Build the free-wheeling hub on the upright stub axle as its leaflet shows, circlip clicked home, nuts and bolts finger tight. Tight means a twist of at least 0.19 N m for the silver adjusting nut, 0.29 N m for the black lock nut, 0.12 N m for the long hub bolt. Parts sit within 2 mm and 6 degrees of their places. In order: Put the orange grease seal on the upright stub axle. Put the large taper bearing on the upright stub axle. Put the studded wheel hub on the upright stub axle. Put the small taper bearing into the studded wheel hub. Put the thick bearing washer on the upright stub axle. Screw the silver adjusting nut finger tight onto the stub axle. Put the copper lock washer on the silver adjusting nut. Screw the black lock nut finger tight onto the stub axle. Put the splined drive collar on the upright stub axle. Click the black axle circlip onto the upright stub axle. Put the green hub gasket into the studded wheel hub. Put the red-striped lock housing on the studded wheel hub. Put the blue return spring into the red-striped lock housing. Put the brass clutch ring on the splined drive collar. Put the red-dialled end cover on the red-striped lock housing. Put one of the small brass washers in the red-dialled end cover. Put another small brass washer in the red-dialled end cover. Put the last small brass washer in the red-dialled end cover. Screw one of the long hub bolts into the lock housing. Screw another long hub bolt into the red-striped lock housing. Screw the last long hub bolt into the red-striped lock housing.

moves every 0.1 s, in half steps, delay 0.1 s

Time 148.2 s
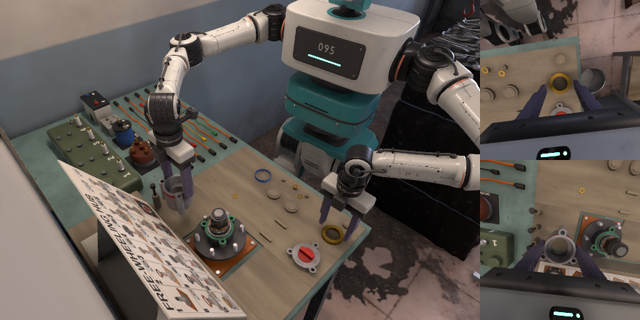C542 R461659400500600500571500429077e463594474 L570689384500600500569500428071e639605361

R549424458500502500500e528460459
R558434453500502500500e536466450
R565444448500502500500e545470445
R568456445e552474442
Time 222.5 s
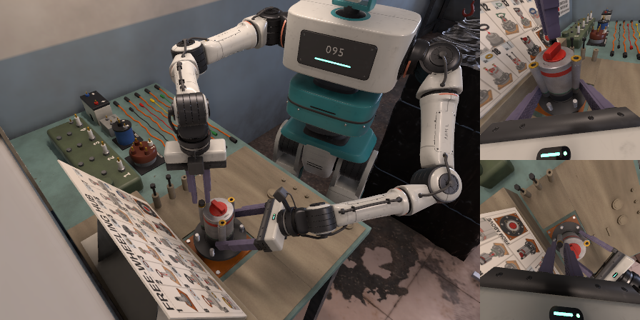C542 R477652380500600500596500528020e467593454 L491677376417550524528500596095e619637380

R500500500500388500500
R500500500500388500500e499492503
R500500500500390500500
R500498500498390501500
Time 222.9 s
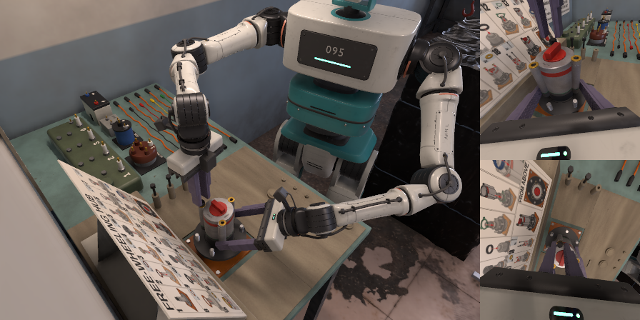C542 R477652380500600500552500585020e467593454 L491677376417550524528500596095e619637380

R500500500500390500500
R500500500500390500500e499494503
R500500500500390500500
R500498500498390501500
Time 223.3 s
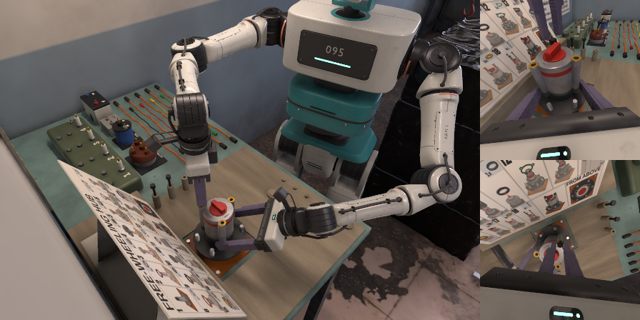C542 R477652380500600500462500593020e467592454 L491677376417550524528500596095e619638380

R500500500500390500500
R500502500500392500500
R500502500500410500500e500494500
R500502500500434500500
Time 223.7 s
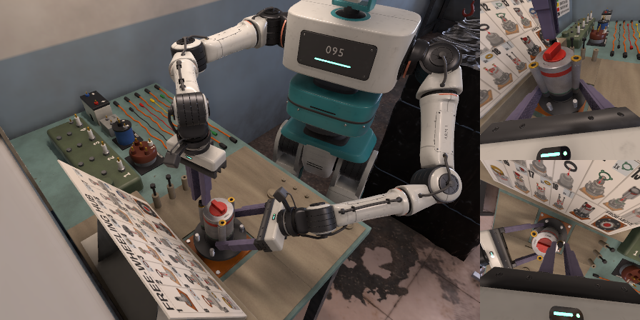C542 R477652380500600500407500537020e467592454 L491677376417550524528500596095e619637380

R500510500500464500500
R500522500500488500500
R500518500500498500500
hold
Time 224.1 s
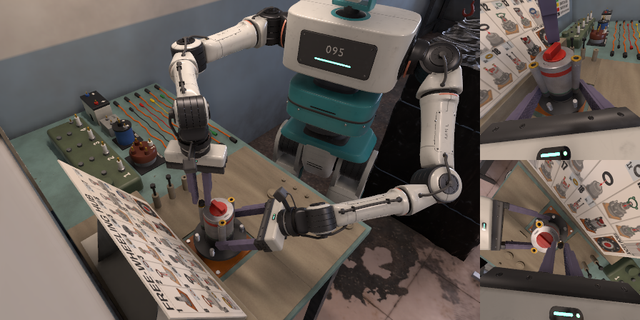C542 R477655380500600500401500515020e467593454 L491677376417550524528500596095e619637380

hold
R500500500500500500487
hold
hold
hold
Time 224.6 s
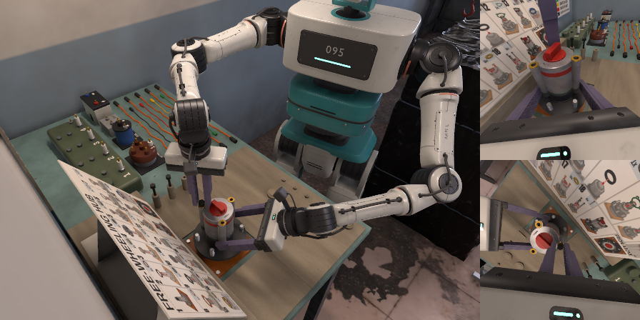C542 R477655380500600500401500514014e467593454 L491677376417550524528500596095e619637380

hold
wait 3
R502500499500546500500
R502500499500590500500
R502500499500606500500e500500500
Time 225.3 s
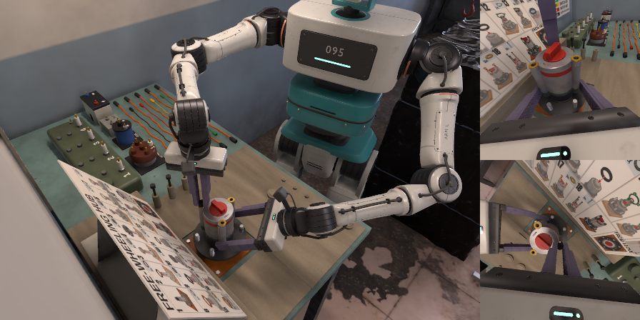C542 R477655380500600500407500537014e467594454 L491677376417550524528500596095e619637380

R502500499500606500500
R502500499500606500500
R500500500500606500500
R500500500500608500500e501498502
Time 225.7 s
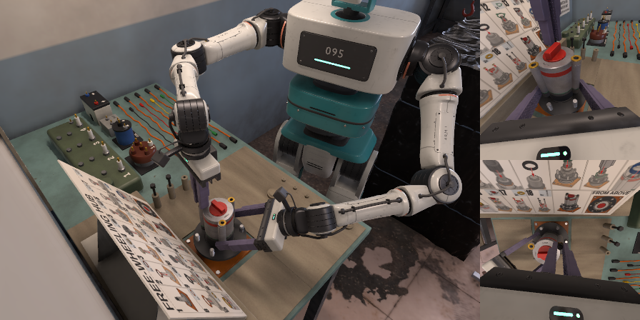C542 R477655380500600500462500592014e467594454 L491677376417550524528500596095e619638380

R500500500500608500500
R500500500500606500500
R502500499500606500500
R502500499500606500500
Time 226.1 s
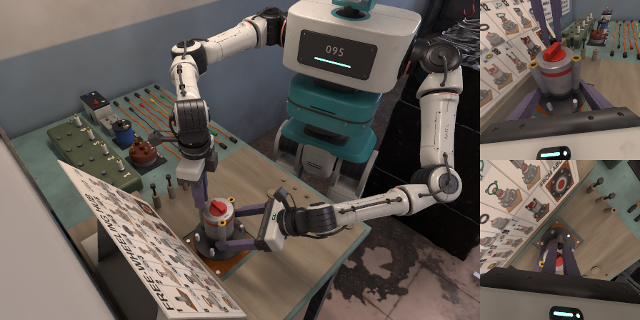C542 R477655380500600500540500592014e467595454 L491677376417550524528500596095e619637380

R500500500500606500500e500498500
R500500500500608500500
R500500500500608500500
R500500500500606500500
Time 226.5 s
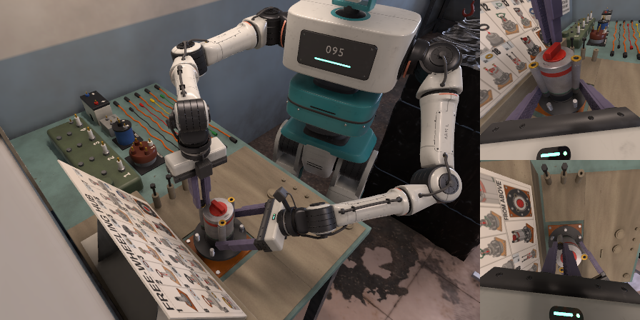C542 R477655380500600500594500534014e467595454 L491677376417550524528500596095e619637380

R502500499500606500500
R502500499500608500500e501500497
R502500499500606500500
R500500500500606500500
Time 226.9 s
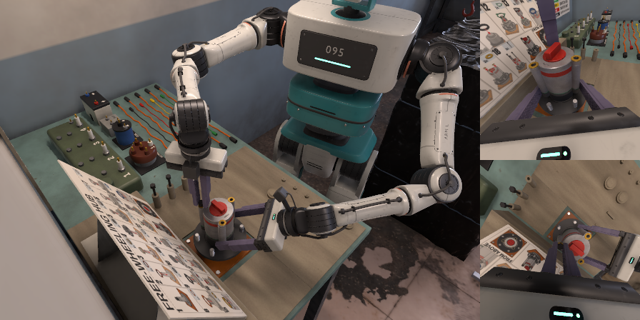C542 R477655380500600500590500456014e468596454 L491677376417550524528500596095e619638380

R502500499500606500500
R502500499500608500500e502502499
R502500499500608500500
R502500499499606498500
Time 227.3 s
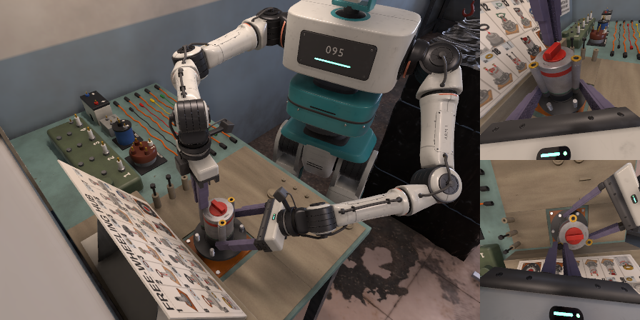C542 R477655380500600500530500405014e468597454 L491677376417550524528500596095e619637380

R502500499499606498500
R502500499500606500500e500500500
R502500499500600500514
R502500499500562500506
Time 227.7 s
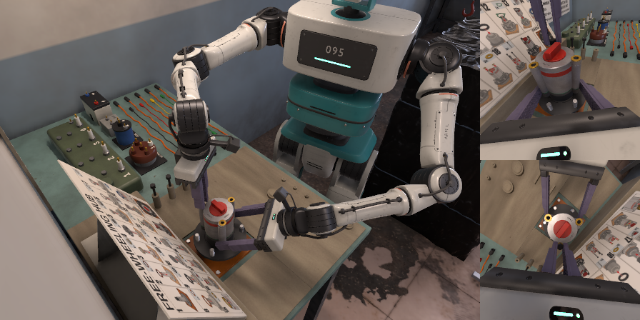C542 R477655380500600500453500412014e468598454 L491677376417550524528500596095e619637380

R502498499500522500500
hold
R498500501
hold
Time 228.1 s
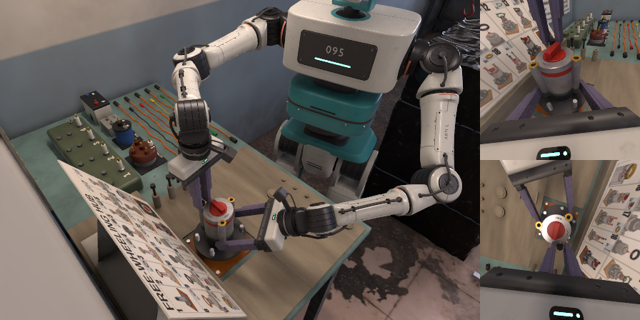C542 R478655380500600500438500422020e468598454 L491677376417550524528500596095e619637380

R498498501
R500486500
R500476500500492500500
R500482500500454500500
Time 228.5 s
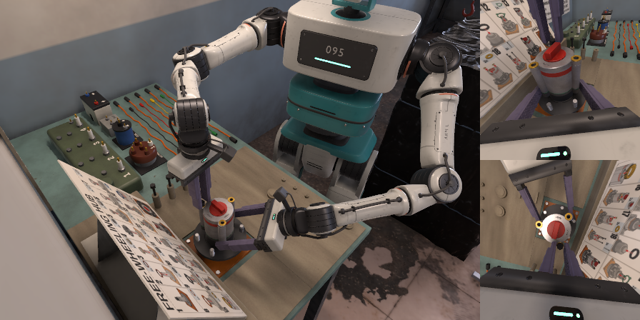C542 R477653380500600500438500421020e468597453 L491677376417550524528500596095e619637380

R500494500500412500500
R500500500500392500500
R500500500500390500500
R498500501500390500500e497490503
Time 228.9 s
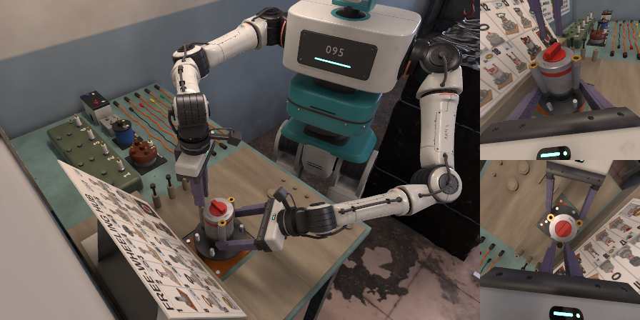C542 R477652380500600500498500400020e468596453 L491677376417550524528500596095e619637380

R500500500500390500500
R500500500500390500500
R500500500500390500500
R500500500500388500500e500492500
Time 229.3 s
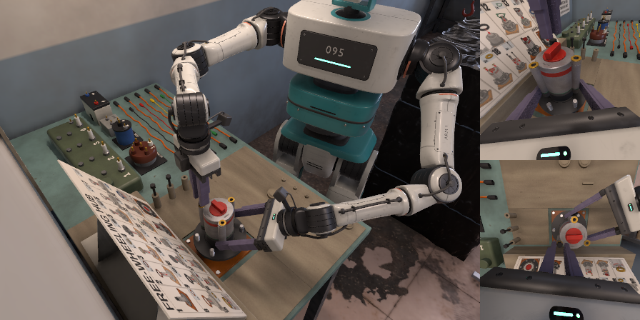C542 R477652380500600500573500431020e468595454 L491677376417550524528500596095e619638380

R500500500500388500500
R500500500500390500500
R500500500500390500500
R500500500500390500500e499492498
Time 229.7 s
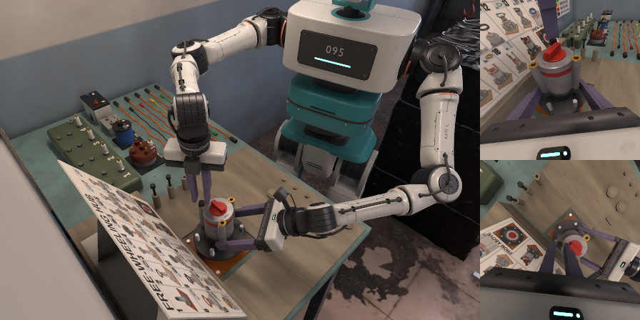C542 R477652380500600500600500508020e467594454 L491677376417550524528500596095e619637380

R500500500501390502500
R500500500500390500500
R500498500500390500500
R500500500498390501500e497492503
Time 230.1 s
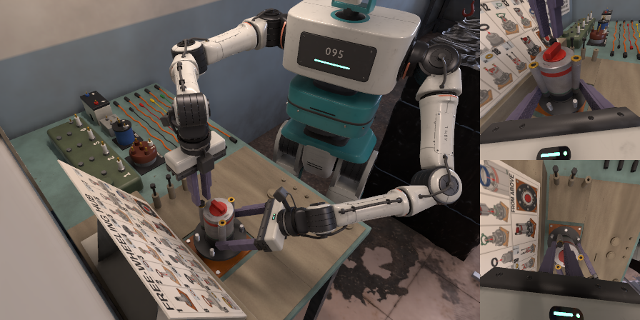C542 R477652380500600500561500579020e467593454 L491677376417550524528500596095e619638380

R500500500498388501500
R500500500500388500500
R500502500500390500500
R500500500500390500500
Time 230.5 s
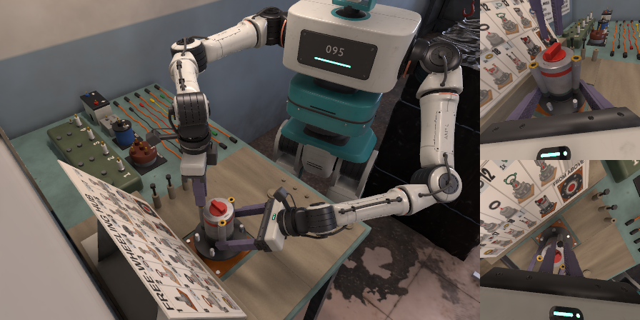C542 R477652380500600500482500598020e467593454 L491677376417550524528500596095e619637380

R500500500500390500500e499492503
R500500500500390500500
R500498500500394500500
R500500500500410500500
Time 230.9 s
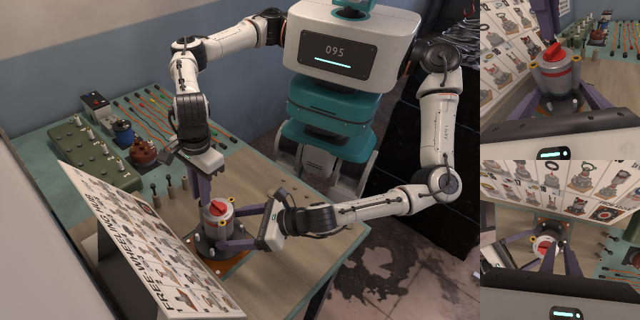C542 R477652380500600500415500553020e467592454 L491677376417550524528500596095e619638380

R500502500500432500500
R500514500500464500500
R500524500500488500500
R500520500
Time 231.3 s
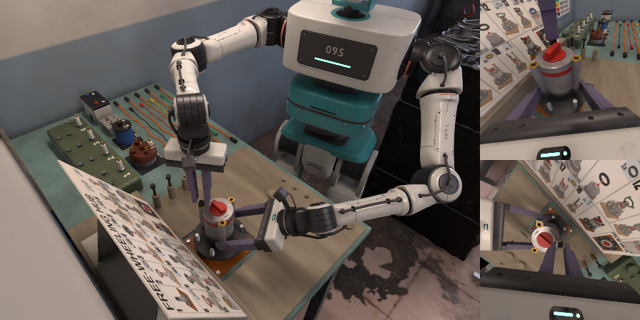C542 R477654380500600500401500515020e467593454 L491677376417550524528500596095e619638380

hold
hold
R500500500500500500487
hold
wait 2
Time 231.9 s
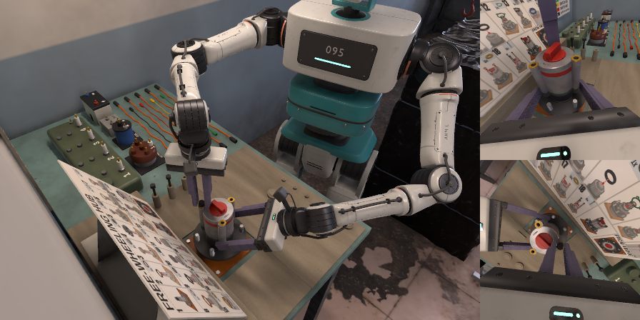C542 R477655380500600500401500514020e467594454 L491677376417550524528500596095e619638380

hold
hold
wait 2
R502500499499546498500e499496503
R502500499499590498500
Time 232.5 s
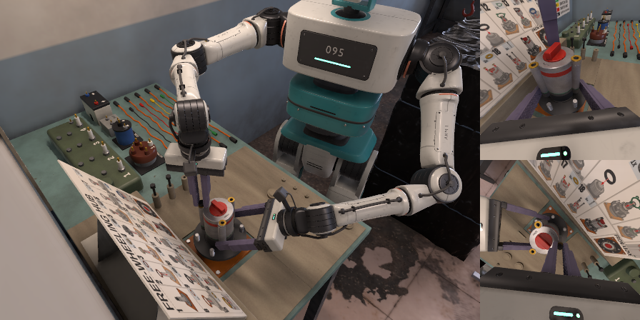C542 R477655380500600500402500518014e467593454 L491677376417550524528500596095e619637380

R502500499500604500500
R502500499500606500500
R502500499500608500500e500500500
R502500499500606500500
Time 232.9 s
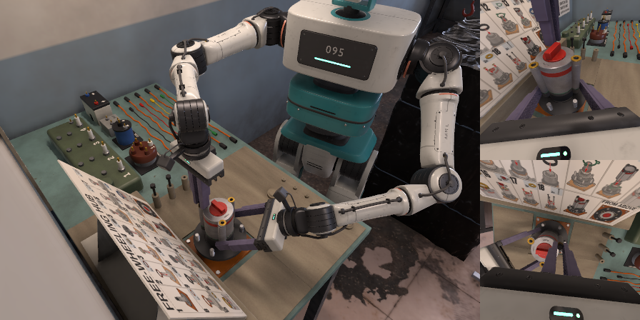C542 R477655380500600500444500583014e467594454 L491677376417550524528500596095e619638380

R502500499500606500500
R502500499500606500500
R502500499500606500500
R502500499500606500500e502498499
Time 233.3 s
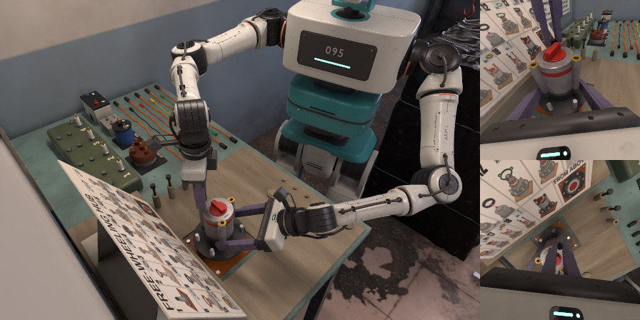C542 R477655380500600500521500598014e467595454 L491677376417550524528500596095e619638380

R502500499500608500500
R502500499500608500500
R502500499500606500500
R502500499500606500500
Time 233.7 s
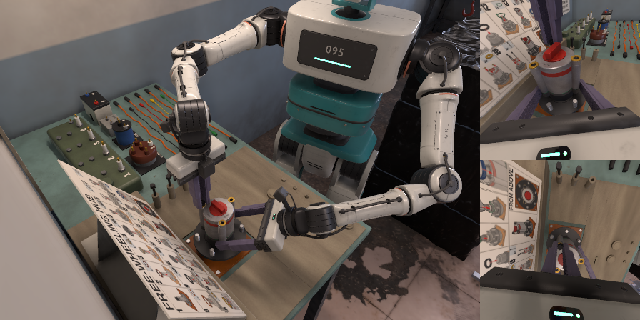C542 R477655380500600500585500552014e467596454 L491677376417550524528500596095e619637380

R502500499500606500500e501500497
R502500499500606500500
R502500499500606500500
R502500499500608500500
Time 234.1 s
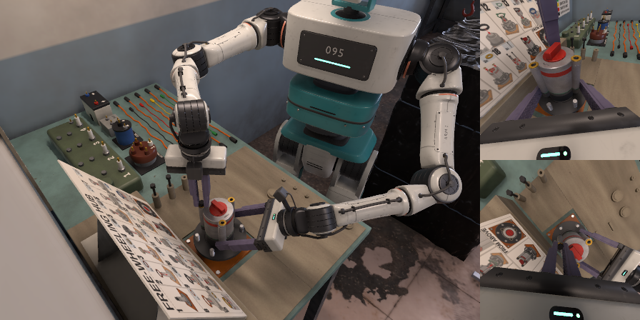C542 R477655380500600501597500475014e468597454 L491677376417550524528500596095e619638380

R500500500500608500500e501502502
R500500500500606500500
R500500500500606500500
R502500499500606500500
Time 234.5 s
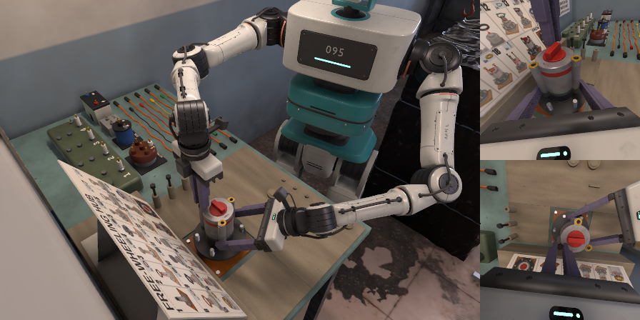C542 R477655380500600501549501413014e468598454 L491677376417550524528500596095e619637380

R502500499500606500500e500502500
R502500499500608500500
R500500500500608500500
R500500500500598500515
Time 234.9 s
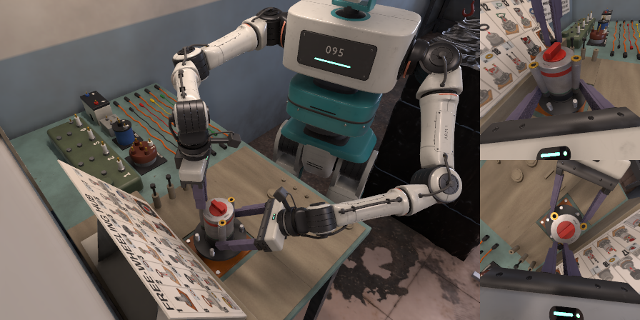C542 R477655380500600501471501404014e468599454 L491677376417550524528500596095e619638380

R500498500500562500506
hold
hold
R500498500
